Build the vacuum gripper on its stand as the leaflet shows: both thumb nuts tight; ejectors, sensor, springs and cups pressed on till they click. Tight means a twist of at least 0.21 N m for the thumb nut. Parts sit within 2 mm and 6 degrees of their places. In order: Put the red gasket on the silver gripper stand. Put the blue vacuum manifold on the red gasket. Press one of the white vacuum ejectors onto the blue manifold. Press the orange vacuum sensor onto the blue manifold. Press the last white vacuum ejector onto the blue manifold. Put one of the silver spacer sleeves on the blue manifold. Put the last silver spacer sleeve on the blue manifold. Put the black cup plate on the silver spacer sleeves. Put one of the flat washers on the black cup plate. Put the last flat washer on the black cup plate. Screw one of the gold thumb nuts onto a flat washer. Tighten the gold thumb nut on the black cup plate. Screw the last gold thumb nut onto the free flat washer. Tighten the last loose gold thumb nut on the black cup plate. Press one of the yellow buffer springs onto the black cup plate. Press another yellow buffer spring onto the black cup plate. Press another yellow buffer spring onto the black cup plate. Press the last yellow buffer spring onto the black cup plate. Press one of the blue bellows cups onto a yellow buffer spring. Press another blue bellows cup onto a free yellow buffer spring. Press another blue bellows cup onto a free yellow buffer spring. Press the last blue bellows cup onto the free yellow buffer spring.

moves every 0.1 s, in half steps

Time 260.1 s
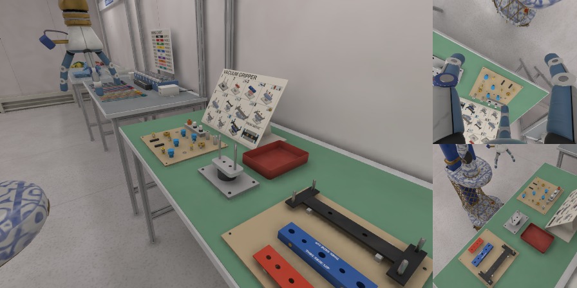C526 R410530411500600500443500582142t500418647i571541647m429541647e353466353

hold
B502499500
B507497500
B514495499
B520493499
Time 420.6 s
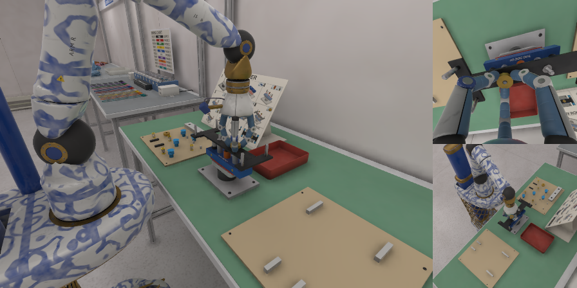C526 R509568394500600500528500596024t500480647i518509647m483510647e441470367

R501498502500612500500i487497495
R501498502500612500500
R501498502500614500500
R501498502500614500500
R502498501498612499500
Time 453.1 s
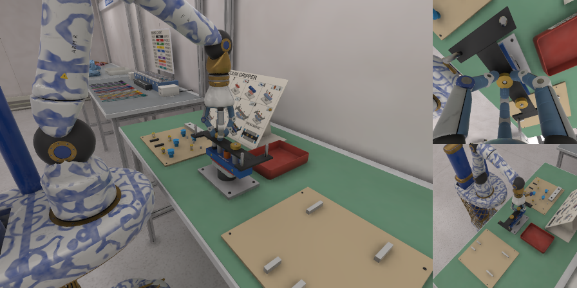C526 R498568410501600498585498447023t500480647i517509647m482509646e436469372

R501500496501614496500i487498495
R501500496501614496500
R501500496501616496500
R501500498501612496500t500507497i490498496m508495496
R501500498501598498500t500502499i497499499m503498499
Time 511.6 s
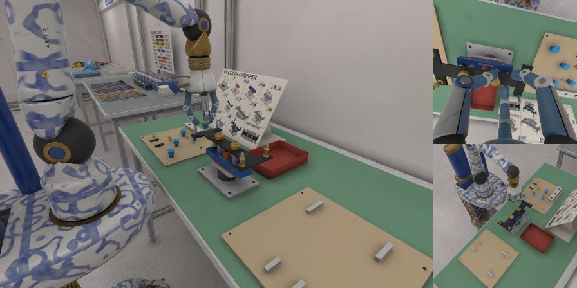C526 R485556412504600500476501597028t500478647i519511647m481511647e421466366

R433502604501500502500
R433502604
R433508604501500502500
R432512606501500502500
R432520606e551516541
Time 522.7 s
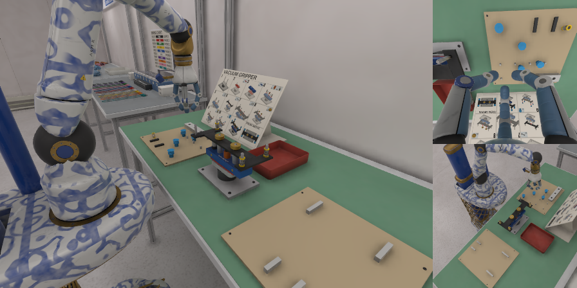C526 R466558453501600501499499600027t500479646i519511647m482511647e436470379

R394502573499522502500
R395508574499524502500
R398520572499524502500
R400534571502524501500
R406550566502524501500
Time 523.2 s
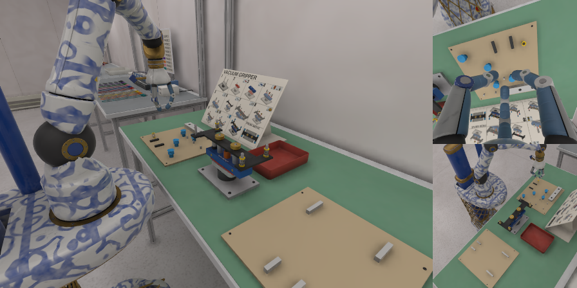C526 R437564472501600500521500598027t500479646i519511647m482511647e435474393

R419572555502524501500
R436588545502522501500
R459592528501516502500
R482582514501510502500
R495558505
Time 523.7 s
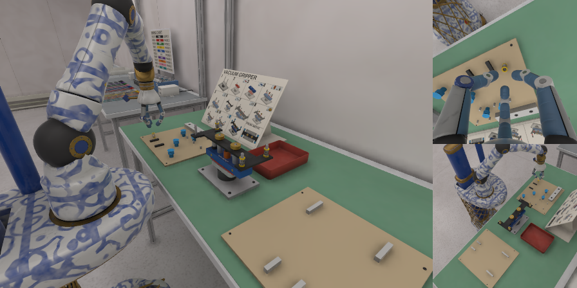C526 R424586480500600499536501593027t500479646i519511647m482511647e435483409

R499534502
hold
R502504499
hold
hold
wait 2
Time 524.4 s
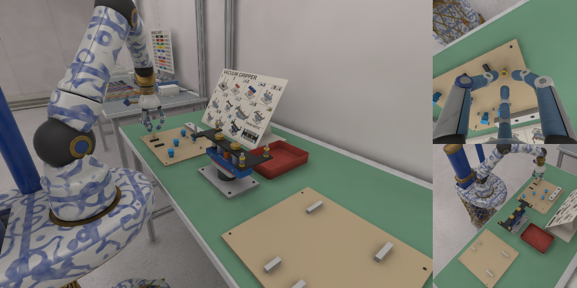C526 R424589480499600500536500593027t500479646i519511647m482511647e435485411

hold
R500506500
R500514500
R501526498
R499532498
R498526499
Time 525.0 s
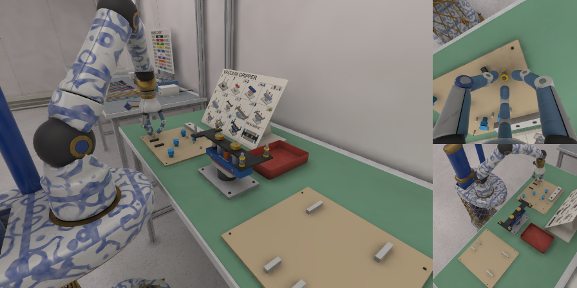C526 R424594480499600500536500593027t500479646i519511647m482511647e436487413

R500516500t500502500i497498500m503499500
R500510500t500505500i495497500m505497500
hold
Rt500505500i495497500m505497500
Rt500504500i495497500m505497500
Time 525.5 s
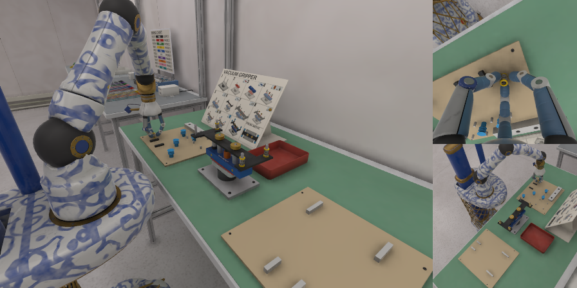C526 R424597480499600500536500593016t500484646i514508647m486508647e436488414

Rt500504500i495497500m505497500
Rt500505500i495497499m505497499
Rt500503498i495497497m505497497
Rt500509495i488493492m513493492
Rt500514491i481489486m520489486
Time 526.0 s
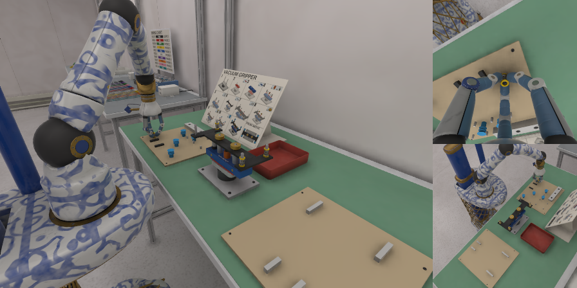C526 R424597480499600500536500593009t500487646i511506647m489506647e436488414

R501490498t500515492i480489487m520488486
R501476498t500515492i481490488
R501454498e501486480
R502432499500496500500e499478471
R508410492500488500500e496470460
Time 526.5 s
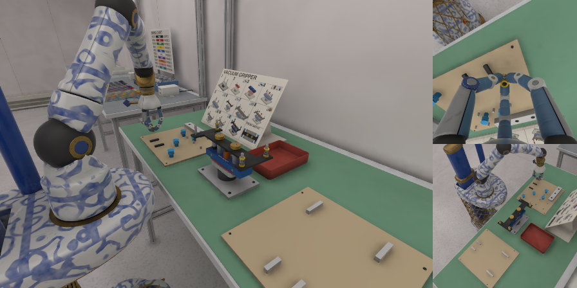C526 R424587480500600500535500594008t500487646i510505646m490506647e436484409

R515396483500482500500e494464451
R525394469498480499500e495464441
R538400458498480499500
R552414444498480501500
R562430432498480501500
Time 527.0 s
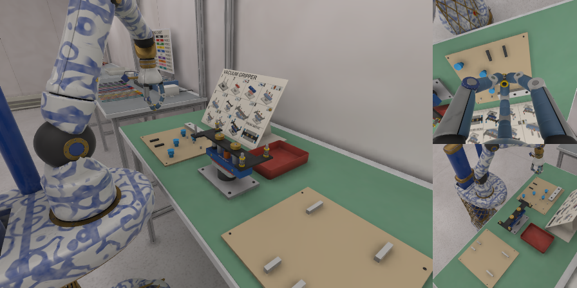C526 R433560471500600501517499599008t500487646i510505646m490506647e434474392

R568450423498478499500
R574468416498478499500
R579482413498480501500i481492489
R581492412498480501500
R580498412498478499500
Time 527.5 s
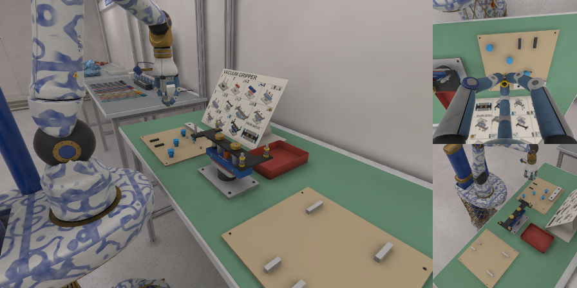C526 R453552449499600501498499600008t500487646i510505646m490506647e426468375

R580500412498480499500
R580500412498480499500
R577502415498480499500
R565504426498482499500
R553508442498486499500m520487486
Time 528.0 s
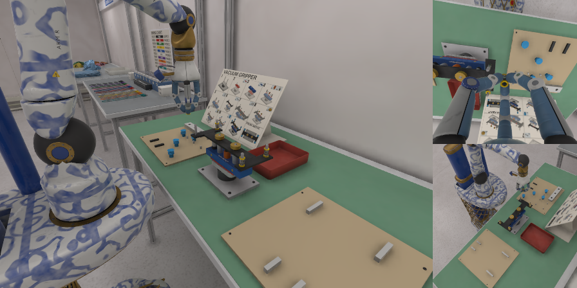C526 R474552427499600500479499598008t500488646i510505646m490506647e422466368

R535514464
R517516482
R506510493
R501502498501500498500
R500500500
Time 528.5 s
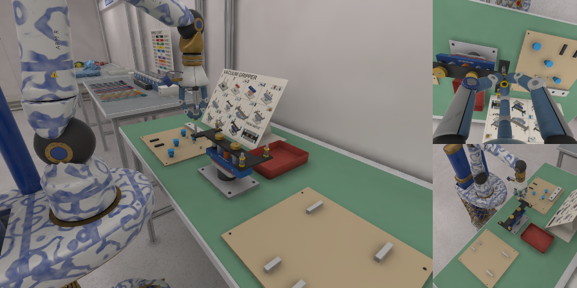C526 R479555421500600500476500597008t500487646i510505646m490506647e423466368

hold
hold
hold
hold
R501502498i481493489
R501506498501500502500
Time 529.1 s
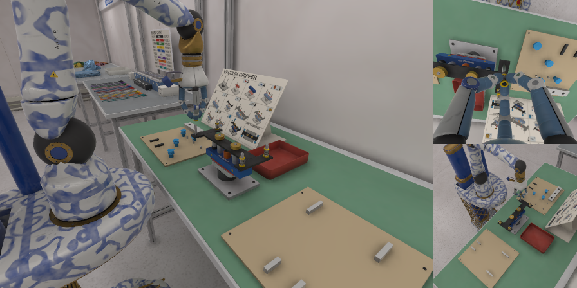C526 R479556421500600500476500597008t500487646i510506646m489506647e423466368

R499508496
R499510498
R500510500
R500510500
R501510498
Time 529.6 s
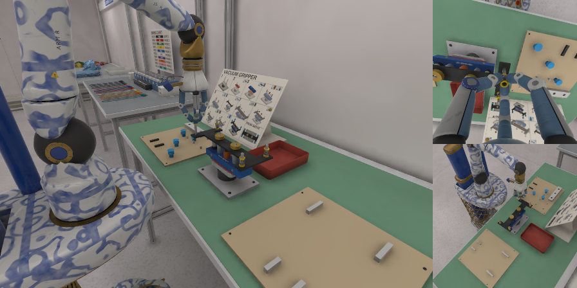C526 R479559421499600501476499597008t500487646i509506646m489506647e424466368

R500510500
R500510500
R500510500
R500510500
R500510500
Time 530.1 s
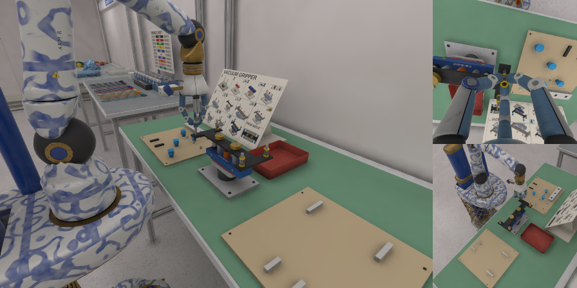C526 R479561421499600501476499597008t500487646i509506646m489506647e425467368

R500510500
R500510500i482492489m520486485
R500510500
R500510500
R501510498
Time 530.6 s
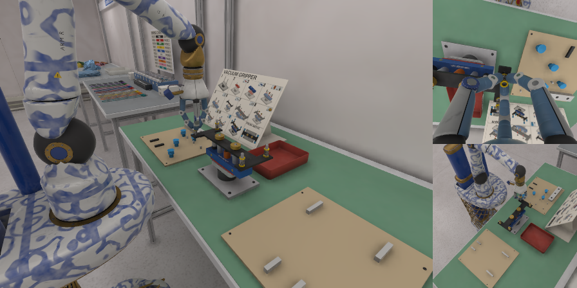C526 R479564421499600501476499597008t500487646i509506646m489505647e426467369

R500510500
R500510500
R502512501
R502512501
R500510500
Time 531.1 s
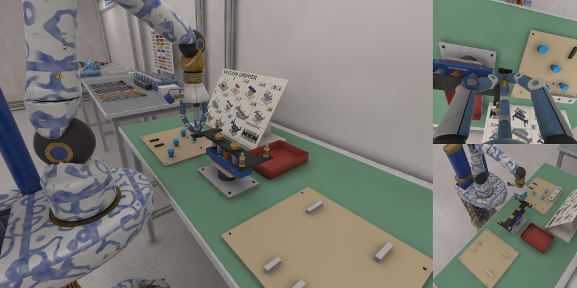C526 R479567421499600501476499597008t500487646i510506646m489505646e428467369

R500508500
hold
hold
R502500499t499511494i487494493m516490489
R502498499t500504498i495498498m506496497
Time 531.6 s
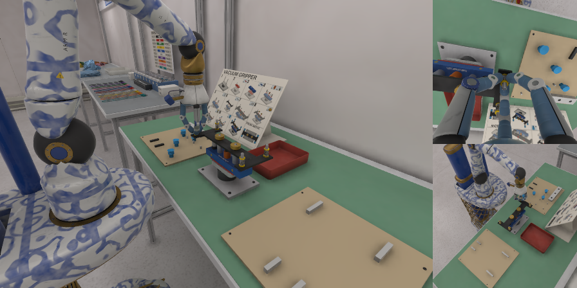C526 R479568421499600501476499597008t500487646i510506646m489506647e428467369

Rt500499500i501500500m499500500
Rt500499500i501500500m499500500
Rt500498500i501501500m498500500
R500500500t500498499i501501499m498501499
Rt500494500i505503499m494503500
Ri507504499m494504500
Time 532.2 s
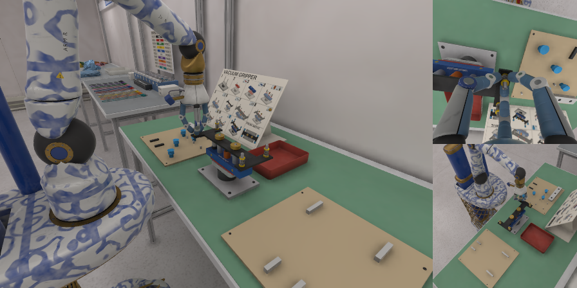C526 R479568421499600501476499597017t500483646i514508646m486507646e428467369

Rt500496501i505503500
hold
R500492500
R500482500t500498500i501501501m499501500
R488472505t500494500i505503501m495503500
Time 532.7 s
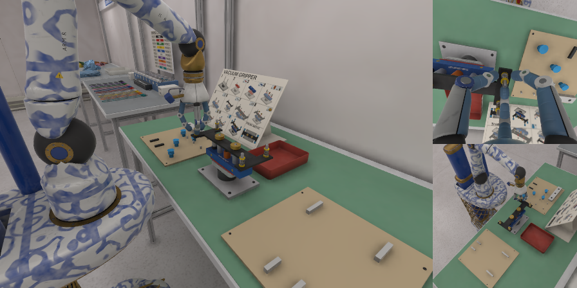C526 R479566421499600501476499597027t500479646i519511646m481511647e427467369

R473462516
R448466532
R424484544
R414512550
R419540549500500500500
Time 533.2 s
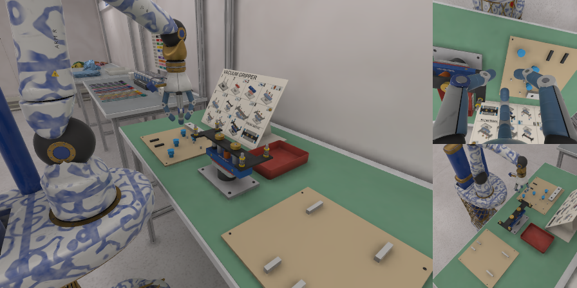C526 R463561430500600501476499597038t500473646i523513647m476513647e420466368

R438570537
R458592524500500500500
R478592513500500500500
R490580506
R496558501
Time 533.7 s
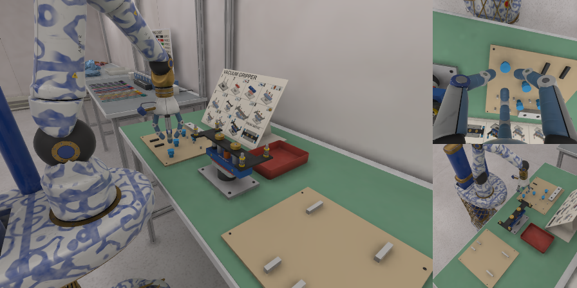C526 R452583436500600500476500597038t500473646i523514647m476513647e430469376

R500536500
R500516500
R500506500
hold
hold
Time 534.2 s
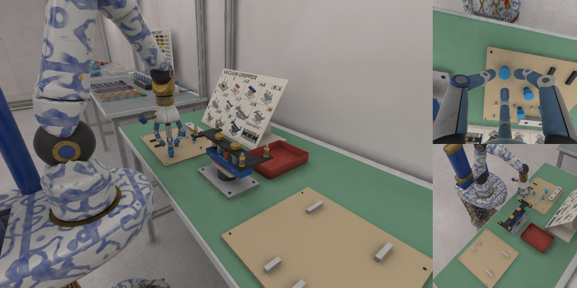C526 R452588436500600500476500597038t500473646i523514647m476513647e433470379

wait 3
R500502500
R500508500
R502518501
R502524501
R500528500
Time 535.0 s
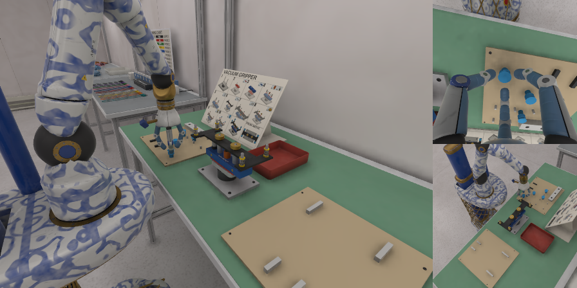C526 R453592436500600500476500597038t500473646i523514647m476513647e436471381

R500526500
R500518500
R500510500t500503500i497498500m503499500
Rt500505500i495497500m505498500
R501502498i495497500m505498500
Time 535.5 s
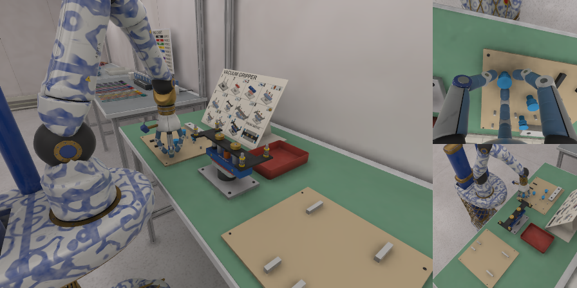C526 R452596436500600500476500597031t500477646i520512647m480512647e438472383

Rt500505500i495497500m505497500
Rt500505500i495497500m504497500
Rt500505500i495497500m505497500
Rt500505500i494497499m505497500
Rt500503499i495497497m504497498
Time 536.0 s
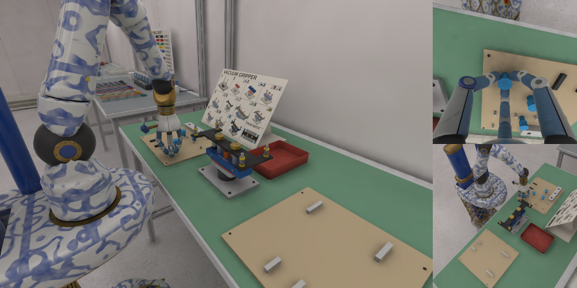C526 R453596436500600500476500597021t500482647i516509648m484509648e438472383

Rt500509495i487492492m512493493
R500498500t500515492i480489488m519489488
R500488500t500516491i479488487m520489487
R500472500m519489488
R502446501t500513494i483490490m516491491
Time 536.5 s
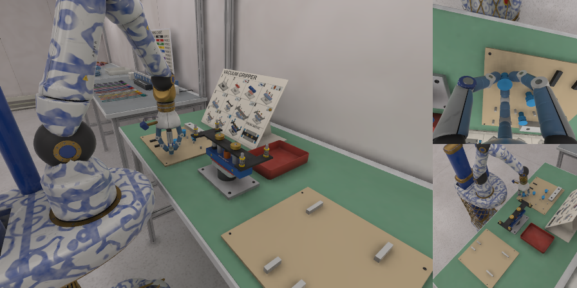C526 R453591436500600500476500597018t500483646i515508646m485509646e437471381

R505420497t500510495i485492492m513492493
R513398489t500512495i483491491m515491492
R526384480t500514493i481490489m517490490
R543386470t500515492i480489487m519489488
R561398458
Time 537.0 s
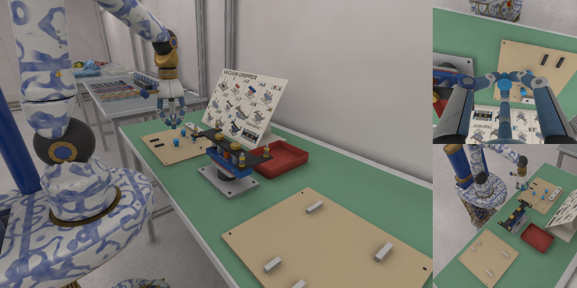C526 R460563431500600501476499597018t500483646i514508646m485509646e420466369

R578418446i480489488
R589436437
R599454431
R604470428
R609484426
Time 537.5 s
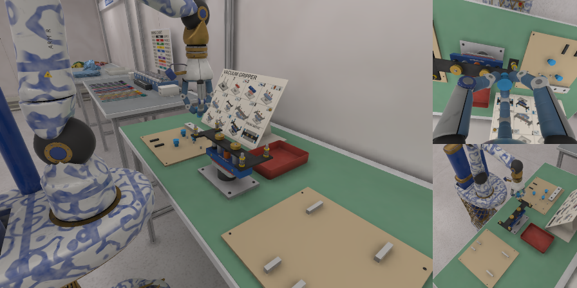C526 R486549414500600501476499597018t500483646i514508646m485509646e421466366

R609494426
R607500425
R607502423
R607502423e573518489
R605502426
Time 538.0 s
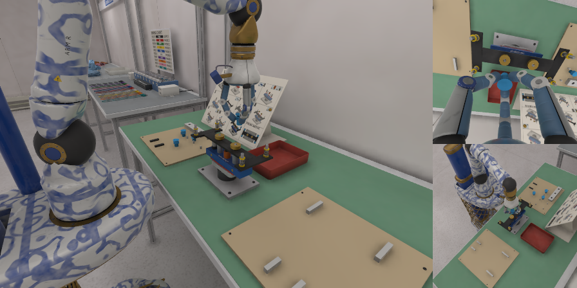C526 R515549394499600500476499597018t500483646i514508646m485509646e439469366

R594504434
R576508448m518488489
R551514464
R526518482
R510512492t500513494i483491490m516490490
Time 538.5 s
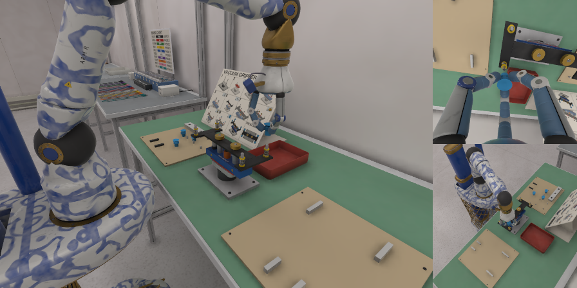C526 R530552384500600500476500597018t500483646i514508646m485508646e452474363

Rt500510496i486493493m513492493
hold
Rt500511495
hold
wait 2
R498502499
